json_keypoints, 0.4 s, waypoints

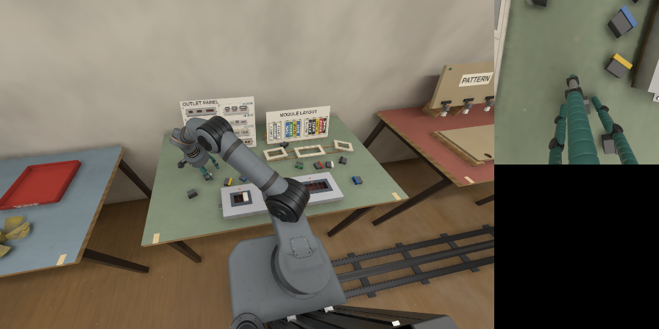R 578 259 29, 11 -24 -96, -56 -81 13, 68. Base. Camera 15 156 761, 62 -11 -78, -17 -99 0
{"arm": {"points": [564.3, 287.7, 144.3, 602.8, 295.1, 22.6, 552.9, 223.2, 34.5]}, "base": [0.0, 0.0, 0.000]}

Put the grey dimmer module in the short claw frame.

{"arm": {"points": [563.9, 288.1, 145.0, 598.3, 288.1, 24.6, 557.2, 230.6, 34.0]}, "base": [0.0, -0.4, 0.000]}
